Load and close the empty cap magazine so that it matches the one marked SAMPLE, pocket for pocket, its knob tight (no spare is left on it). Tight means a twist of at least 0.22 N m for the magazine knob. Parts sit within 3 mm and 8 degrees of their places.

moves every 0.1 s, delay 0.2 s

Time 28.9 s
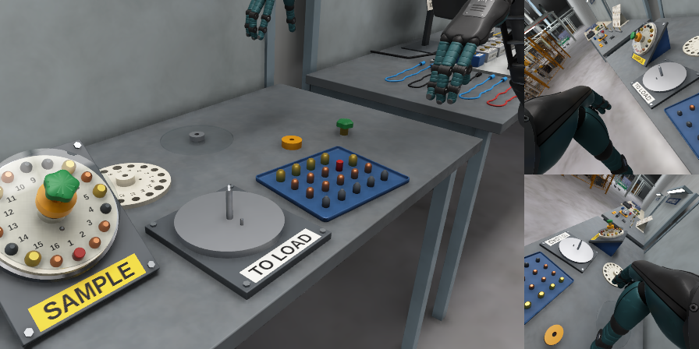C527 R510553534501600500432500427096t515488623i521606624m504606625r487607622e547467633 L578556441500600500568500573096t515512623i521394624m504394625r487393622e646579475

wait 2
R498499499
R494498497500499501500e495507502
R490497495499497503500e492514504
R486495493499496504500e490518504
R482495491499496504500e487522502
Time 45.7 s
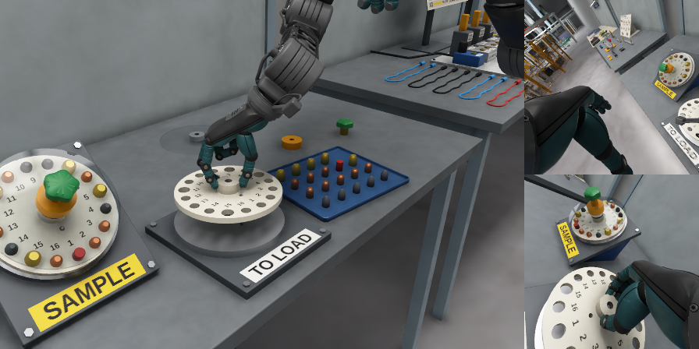C527 R488598435500600498400500505031t515523624i524569625m506568625r490542556e526545526 L540516400500600500568500573096t515512623i521394624m504394625r487393622e607539433

R499505500
R500505499
R500504500
R499505500
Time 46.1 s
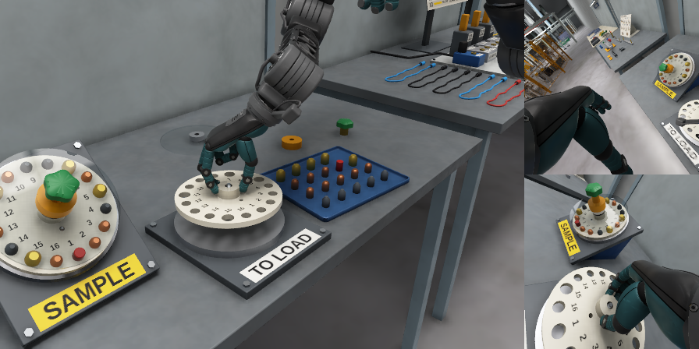C527 R488600435500600498400500505031t515523624i524569625m506568625r490542556e526545525 L540516400500600500568500573096t515512623i521394624m504394625r487393622e607539433

R499505500
R500505500
R500504500
R499505500
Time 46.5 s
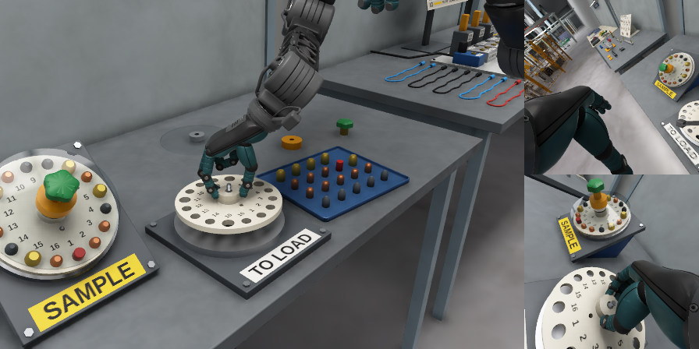C527 R488603435500600499400500505031t515523624i524569625m506568625r490542556e527545525 L540516400500600500568500573096t515512623i521394624m504394625r487393622e607539433

R499505500
R499504500
R499504500
R499505500
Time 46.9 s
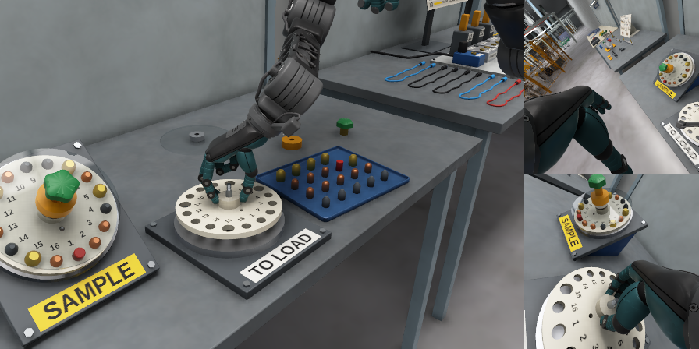C527 R488605435500600498400500505031t515523624i524569625m506568625r490542556e527546525 L540516400500600500568500573096t515512623i521394624m504394625r487393622e607539433

R499505500
R499504500
R499504500
R499505500
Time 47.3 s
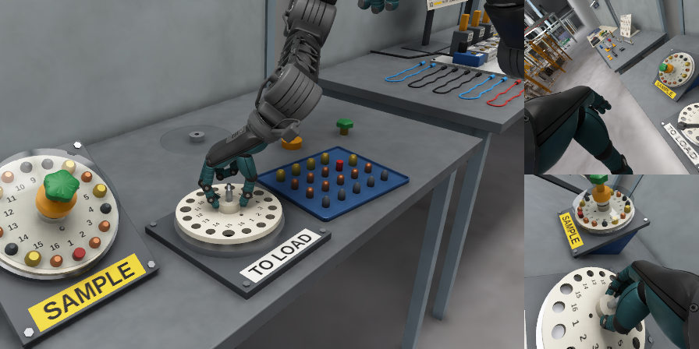C527 R488608435500600499400500505031t515523624i524569625m506568625r490542556e527546524 L540516400500600500568500573096t515512623i521394624m504394625r487393622e607539433

R499505500
R499503500
Rt501528491i498486496m500488495r500501499
hold
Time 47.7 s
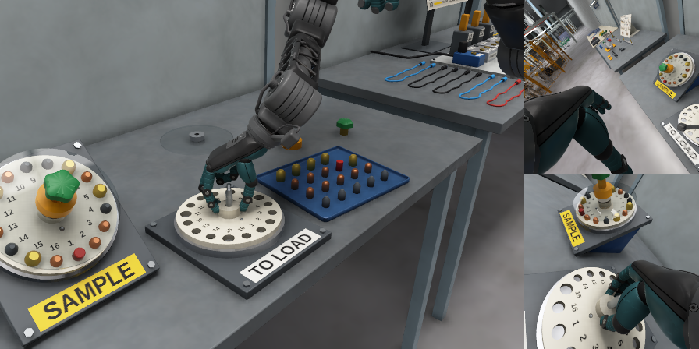C527 R488610435500600498400500505031t515522624i524569625m506568625r490542556e528546524 L540516400500600500568500573096t515512623i521394624m504394625r487393622e607539433

hold
R500499500
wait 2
R499499500
R499500500t502521494i499489497m500491497
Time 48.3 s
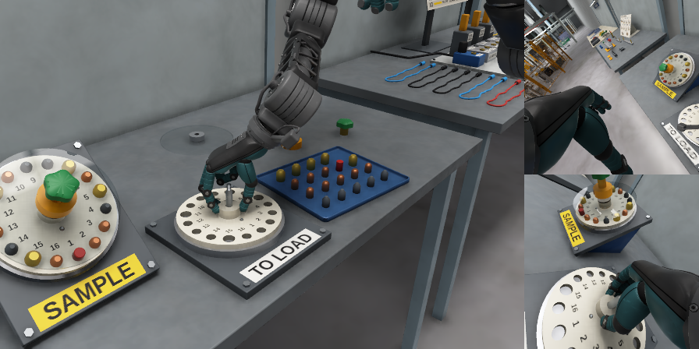C527 R488610435500600498400500505031t514522624i524569625m506568625r490543555e528546524 L540516400500600500568500573096t515512623i521394624m504394625r487393622e607539433

Rt500507499i500496499m500497499
Rt500499500i500501500m500501500
Rt500497500i500504500m500503500
Rt500496500i500505500m500505500
Rt501492500i500510500m500511500r500498504
Ri500508500r500497506
Rt501497500r500498508
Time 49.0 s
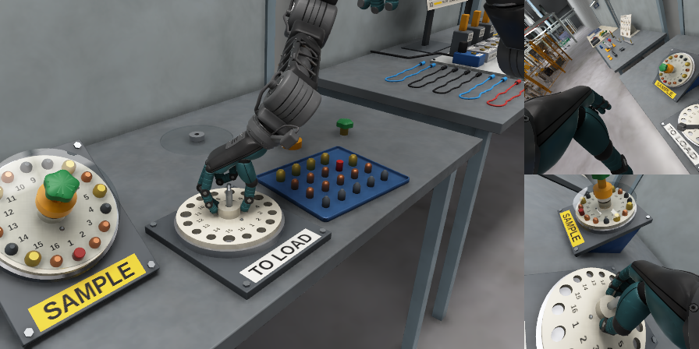C527 R487610435500600498400500505040t514518624i524573625m506572625r490543555e528546524 L540516400500600500568500573096t515512623i521394624m504394625r487393622e607539433

Ri500501500m501501500
Rt500501500r500500504
R501498500t500501500
R503488502r500500502
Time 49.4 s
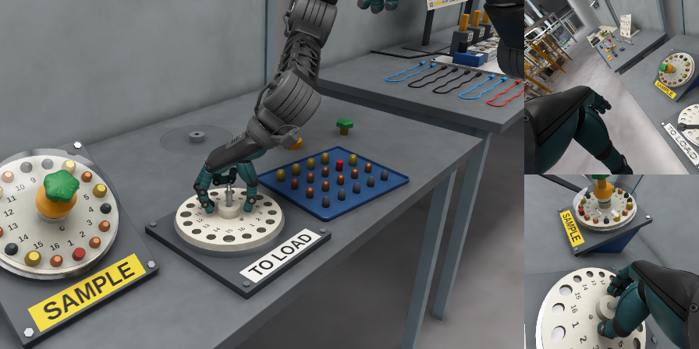C527 R487610435500600498400500505052t515513624i524580625m506580625r490541564e528546524 L540516400500600500568500573096t515512623i521394624m504394625r487393622e607539433

R505476506
R513470514e494501520
R521469522e495502527
R525473525
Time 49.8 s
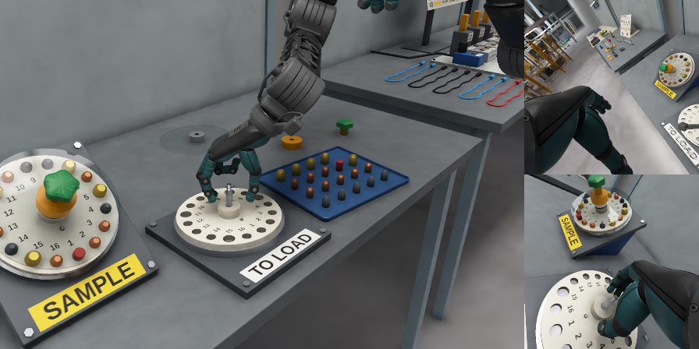C527 R489603437500600498400500505051t515514624i524580625m507580625r490541566e528546526 L540516400500600500568500573096t515512623i521394624m504394625r487393622e607539433

R524478523
R520483519
R514488515
R508493508
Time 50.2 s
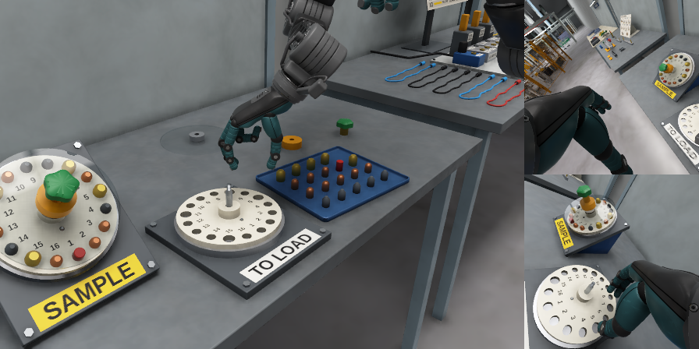C527 R499593446499600498400499505051t515514624i524580625m507580625r490541566e528547537 L540516400500600500568500573096t515512623i521394624m504394625r487393622e607539433

hold
R500500500
hold
hold
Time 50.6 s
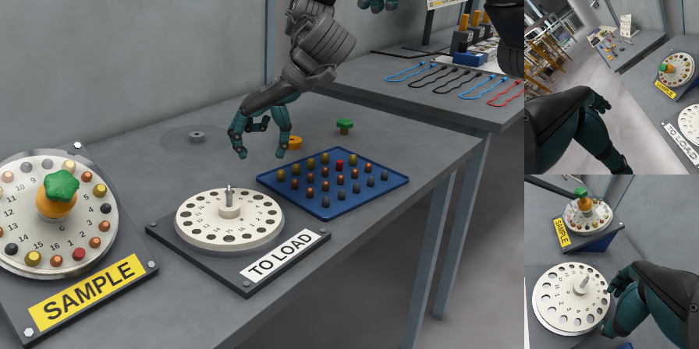C527 R502590449499600498400500505051t515514624i524580625m507580625r490541566e529548541 L540516400500600500568500573096t515512623i521394624m504394625r487393622e607539433

Rt500497501i499504501m499496498
Rt500490501i497513501m498479488
Rt500481500i494519500m499467469
Rt500479498i494520498m500471460
Rt500484497i494513497m501486467
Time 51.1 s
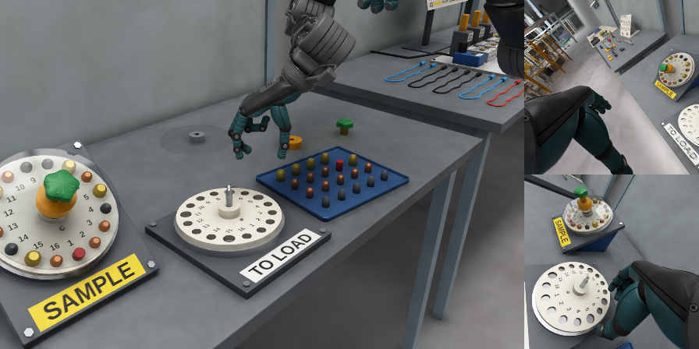C527 R502590449500600498400500505055t515507625i522589627m505565617r490541566e529548540 L540516400500600500568500573096t515512623i521394624m504394625r487393622e607539433

Rt500492498i497506498m501498481
Rm501500491
hold
hold
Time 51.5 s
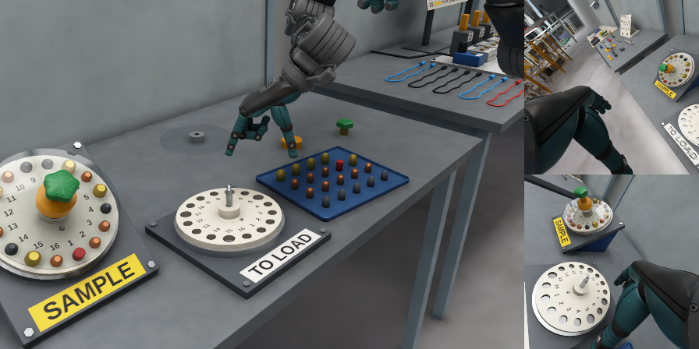C527 R502590449500600498400500505071t515488623i515605624m506544577r490541566e529548540 L540516400500600500568500573096t515512623i521394624m504394625r487393622e607539433

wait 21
R501500501t500502501i499498501
R508503509t500517502i499483502
R517506518i500489502
R526509526500501500500t500513500i500488500e509502525
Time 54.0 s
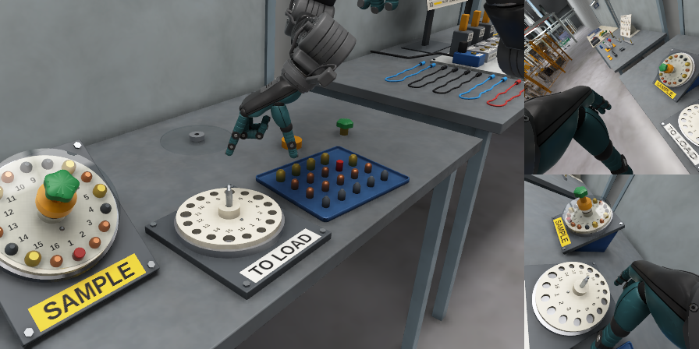C527 R502590450500600498400500505070t515489623i515604624m506544575r490541566e529548541 L540516400500600500568500573096t515512623i521394624m504394625r487393622e607539433

R531511531t500509499i500491499e511501529
R533512534501501500500t500511500i500490500e513500531
R535512536501501499500t500514500i500489500e515498531
R535512536501502499500t500512500i500488500e515497531
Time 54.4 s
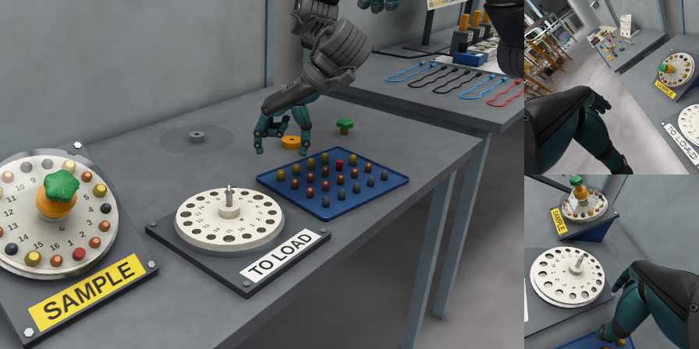C527 R513594461499600498400500506042t515508624i515586625m506544575r490541566e533549550 L540516400500600500568500573096t515512623i521394624m504394625r487393622e607539433

R535512536t500509500i500488500e515496531
R535512536500501500500t500508500i500494500e514494530
R535512535500501500500t500502500i500494500e513493529
R533512534501501500500t500503500e513492526
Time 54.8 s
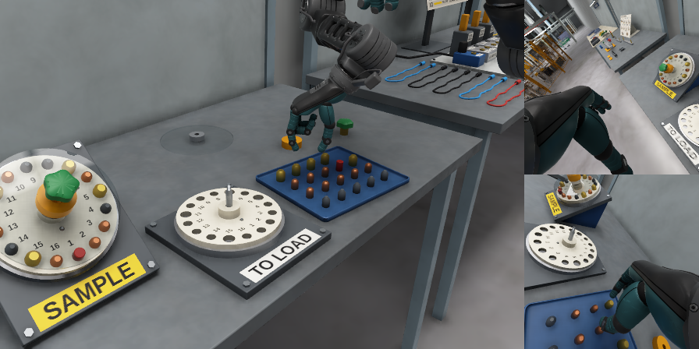C527 R528599476500600499400500508021t515522625i515572626m507544575r490541566e539547564 L540516400500600500568500573096t515512623i521394624m504394625r487393622e607539433

R532512533501502500500t501503499i501494499m500500499e512492523
R528513529t501513497i502487497m500500497r500500498
R522514523t500501500i499500500m499500500r500499500
R514515514i499504501m500500501
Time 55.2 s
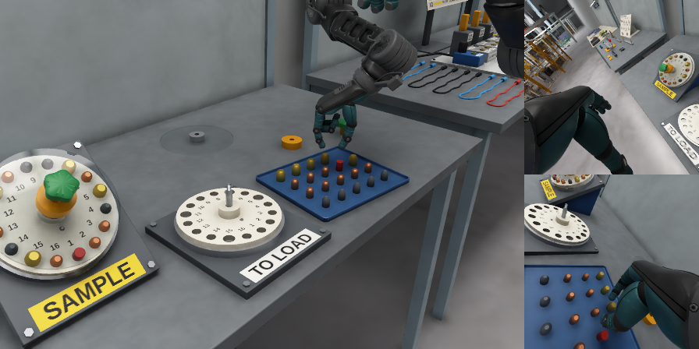C527 R542604491500600500401500511013t515526624i516566625m507544574r490541566e544544575 L540516400500600500568500573096t515512623i521394624m504394625r487393622e607539433

R507516507r500500501
R502511502
hold
hold
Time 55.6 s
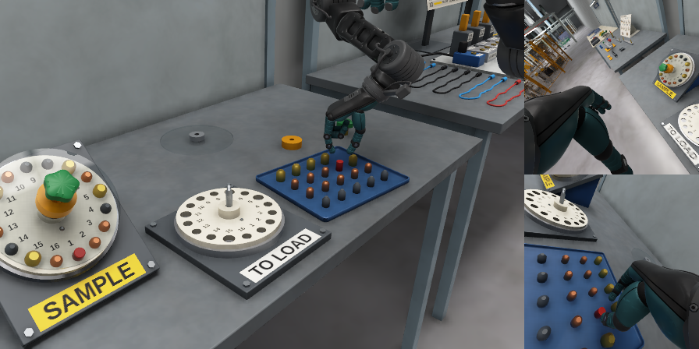C527 R547610496500600500401500511013t515527624i515567625m507544574r490540566e547542579 L540516400500600500568500573096t515512623i521394624m504394625r487393622e607539433

hold
R499507500500500499500
R498515500
R498516500
R500512500
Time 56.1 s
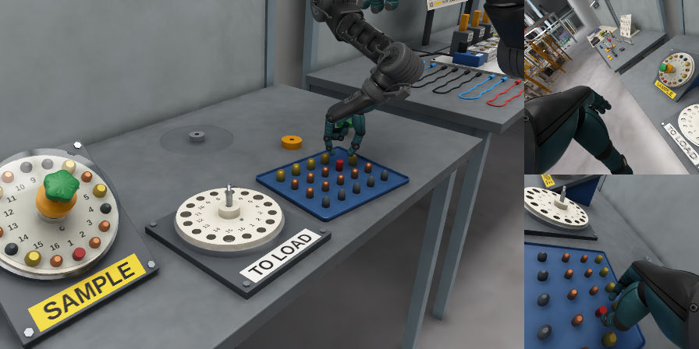C527 R547612496500600500401500511014t515527624i515567625m507544574r490540566e547542579 L540516400500600500568500573096t515512623i521394624m504394625r487393622e607539433

R500507500
hold
hold
hold
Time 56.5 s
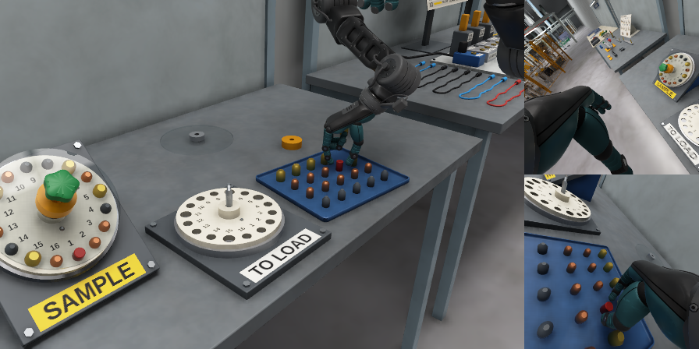C527 R547617496501600500401501511014t515526624i515567625m507544574r490540566e548543578 L540516400500600500568500573096t515512623i521394624m504394625r487393622e607539433

Rt500506500i500495500
hold
Ri500494500
Rt500504500i501494500
Rt500504500i501494500
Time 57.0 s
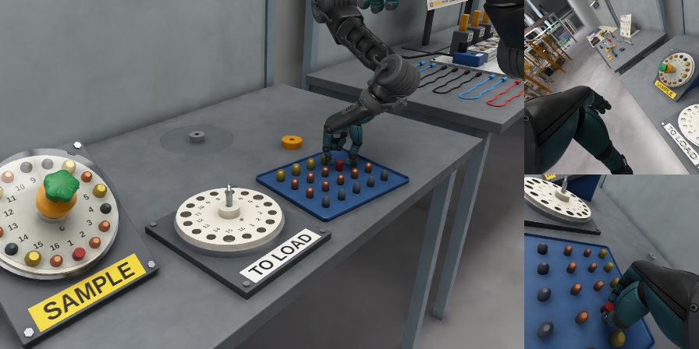C527 R547617496501600500401501511008t515531624i515564626m507544574r490540566e548543578 L540516400500600500568500573096t515512623i521394624m504394625r487393622e607539433

Rt500501499i500497499
Rt501506498i501494498m500500499r500500499
Rt501510496i501490496m500500497r500500497
R500498500t501512496i502489496
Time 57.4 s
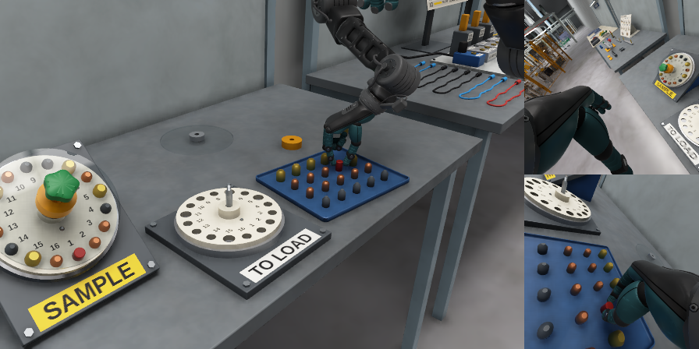C527 R547617496501600500401501511005t515532625i516560626m507544574r490540566e548543578 L540516400500600500568500573096t515512623i521394624m504394625r487393622e607539433

R500487499m500500497r500500497
R498475496m500500497r500500497e496499500
R489473482501501500500t501511497m500500497e494504489
R480479467m500500497r500501497e495511476
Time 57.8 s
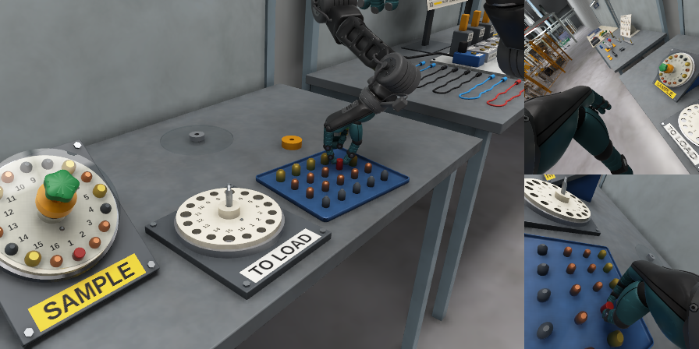C527 R547615496501600500401501511003t515533624i516559625m507544571r490540563e548543578 L540516400500600500568500573096t515512623i521394624m504394625r487393622e607539433

R475487456500501500500e496514466
R473492454500501500500m500500497r500501497e495514461
R471494453500502500500e494512458
R471495453m500500497r500501498e493510457
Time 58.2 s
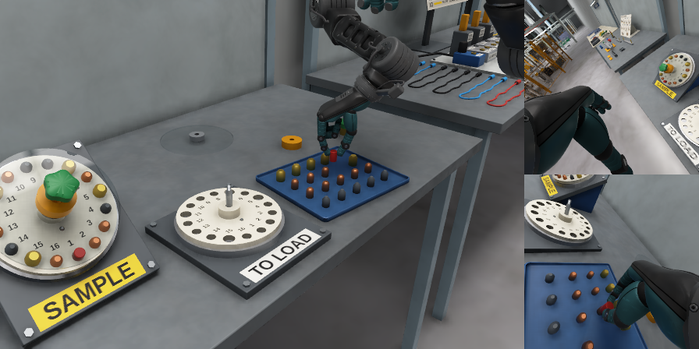C527 R540606484501600500401501512003t515533624i516559625m507544568r490541559e546546570 L540516400500600500568500573096t515512623i521394624m504394625r487393622e607539433

R472495453e492507457
R472495453499501500500m500501498r500501499e492504456
R472495453e492501455
R472494453500501500500e491499454
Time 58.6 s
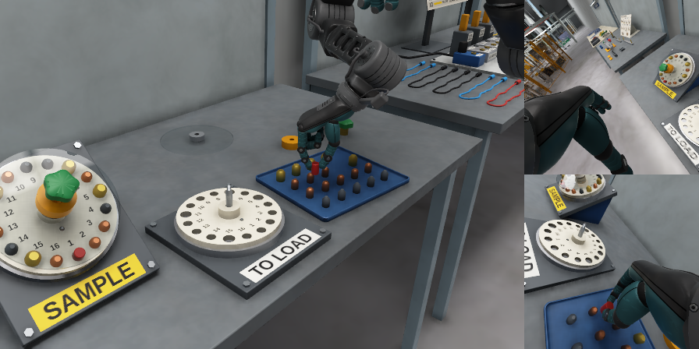C527 R528604464501600501401501514003t515533624i516559625m507544565r490542557e543551552 L540516400500600500568500573096t515512623i521394624m504394625r487393622e607539433

R472494453500501500500e490496453
R472494453e490492453
R472495454499501500500e491489454
R473497457e492487456
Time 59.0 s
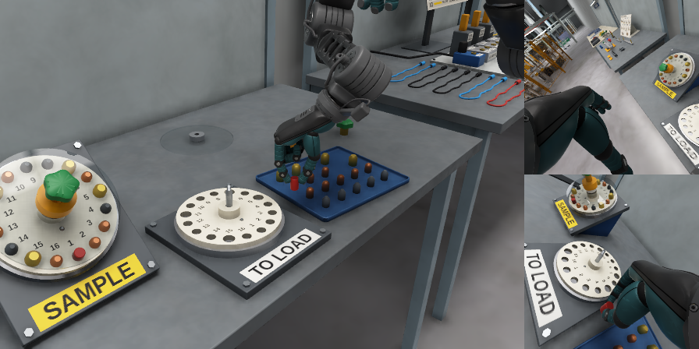C527 R516602444501600501401501515004t515533624i516559625m507545564r490543556e539550532 L540516400500600500568500573096t515512623i521394624m504394625r487393622e607539433

R477502462499501501500e493486460
R482507470e494486467
R489514483e493490479
R496517494500500500500e492494491
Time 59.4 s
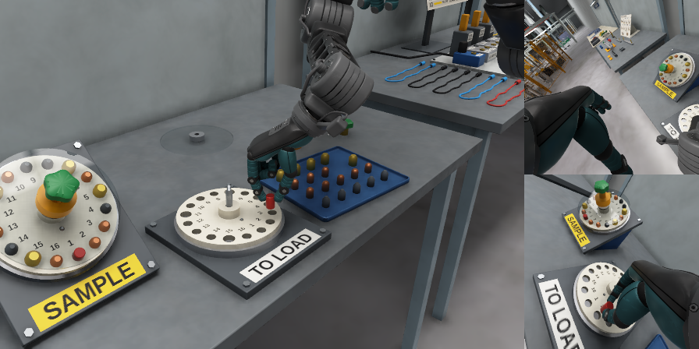C527 R505601426501600500401501517004t515533624i516559625m507545564r490543556e535545513 L540516400500600500568500573096t515512623i521394624m504394625r487393622e607539433

R499513500e495498497
Re498499500
hold
hold
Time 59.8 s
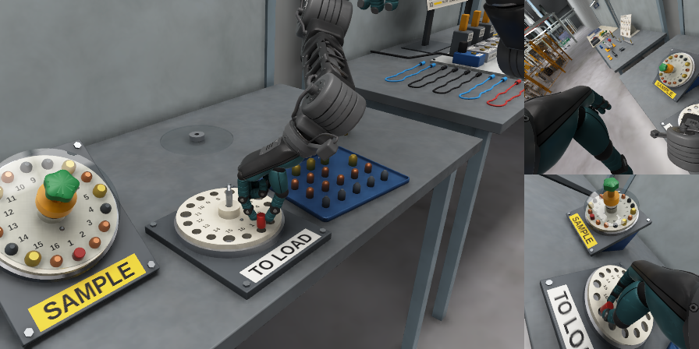C527 R502607422500600501401500517004t515533624i516559625m507545564r490543556e533542507 L540516400500600500568500573096t515512623i521394624m504394625r487393622e607539433

R501502501
R501503501
R501505501
R500505501
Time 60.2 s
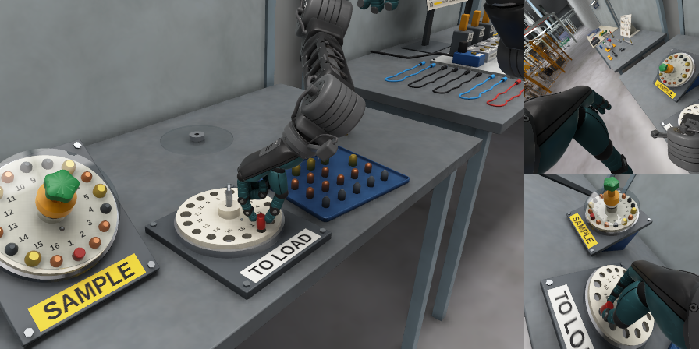C527 R502607422501600500401501517004t515533624i516559625m507545564r490543556e533542507 L540516400500600500568500573096t515512623i521394624m504394625r487393622e607539433

R500507500
R500507500
hold
R500502500
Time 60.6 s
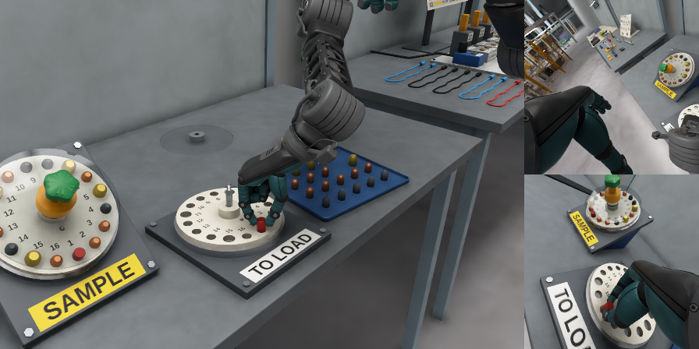C527 R502609422501600500401501517004t515533624i516559625m507545564r490543556e533542507 L540516400500600500568500573096t515512623i521394624m504394625r487393622e607539433

hold
hold
Rt501509498i501492498m500500499
Rt500503499i500497499m500500499
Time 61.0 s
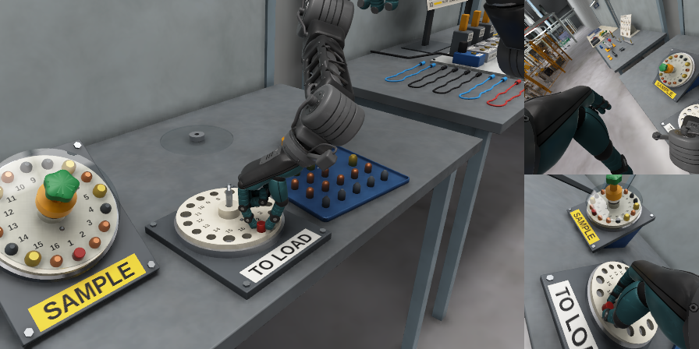C527 R502611422501600500401500517004t515533624i516559625m507545564r490543556e534542507 L540516400500600500568500573096t515512623i521394624m504394625r487393622e607539433

Rt500499500i500501500m500500501
Rt500496500i500503500m500500501
Rt500495500i500505500
Rt500494500i499507500m500498503r500498504
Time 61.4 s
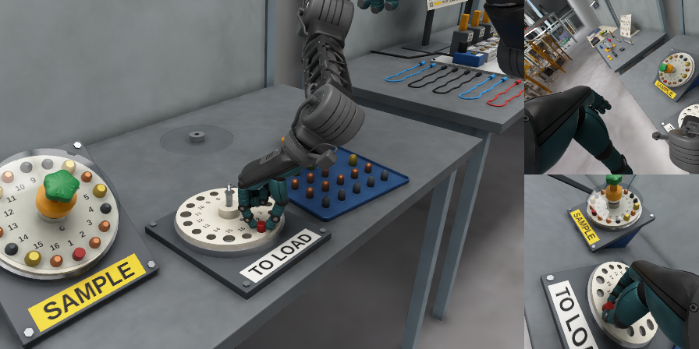C527 R502611422501600500401501517006t515532624i516561626m507545564r490543556e534541507 L540516400500600500568500573096t515512623i521394624m504394625r487393622e607539433

Rt500497500i499505500m500499503r500499505
Rm499499507r500499505
R501498501m499500506r500499505
R502489503r500499505
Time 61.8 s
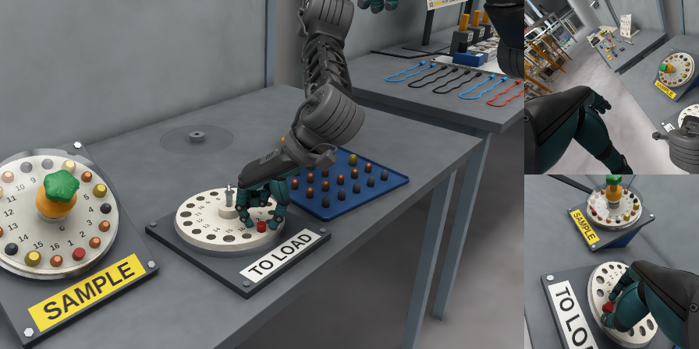C527 R502611422501600500401501517014t515526624i515567626m507544567r490541560e534541507 L540516400500600500568500573096t515512623i521394624m504394625r487393622e607539433

R504480507m500500502
R511483519500498500500m500500502
R519492533500496500500m500500502
R524501543500495500500e500515548
